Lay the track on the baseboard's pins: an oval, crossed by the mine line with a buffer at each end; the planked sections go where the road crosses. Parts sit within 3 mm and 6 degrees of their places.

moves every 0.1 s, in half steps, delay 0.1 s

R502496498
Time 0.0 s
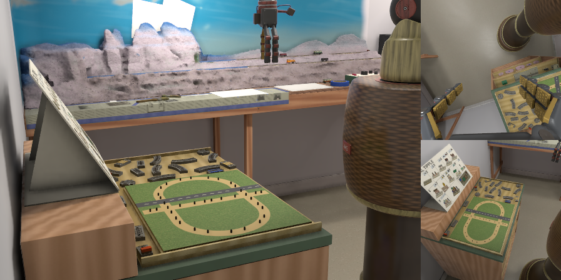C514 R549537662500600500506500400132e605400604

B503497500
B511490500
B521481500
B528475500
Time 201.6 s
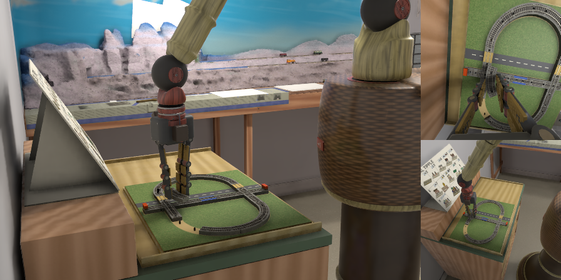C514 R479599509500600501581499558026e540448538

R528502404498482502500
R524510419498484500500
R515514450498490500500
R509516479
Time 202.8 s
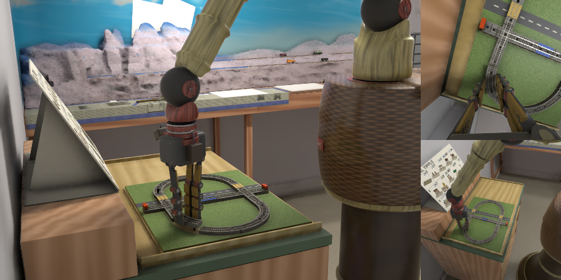C514 R485603488500600500572500569026e542454527

hold
hold
hold
hold
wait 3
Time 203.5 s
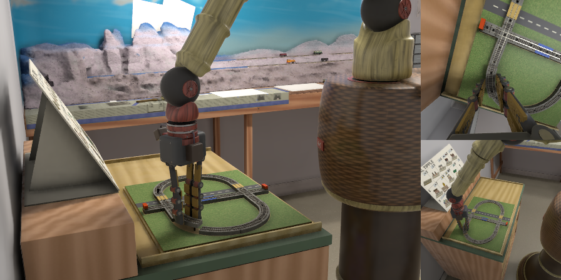C514 R485603488500600500572500569026e542453528

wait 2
R504498501500498502500
R504502501
R504504501500498500500
R502502502
R500502502
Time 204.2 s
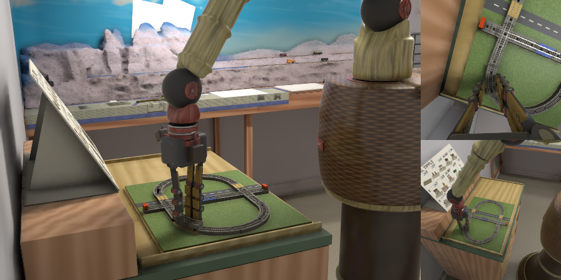C514 R485604488500600500571500570026e542454527

R502504502
R502506502
R502506502
hold
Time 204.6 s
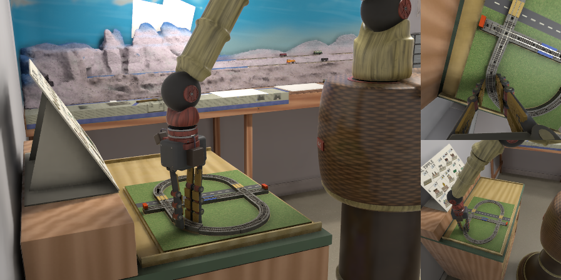C514 R485606488500600500571500570026e542456527

hold
hold
R503496503500500500510
R503496503500500500507
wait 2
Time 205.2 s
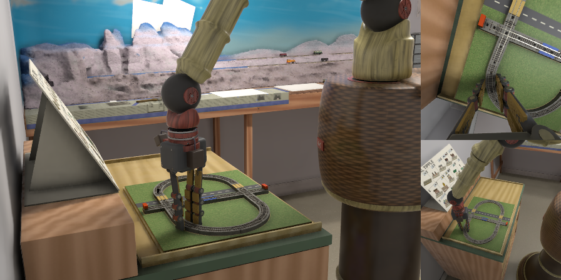C514 R485606488500600500571500570026e542456527

hold
hold
hold
hold
R502486502
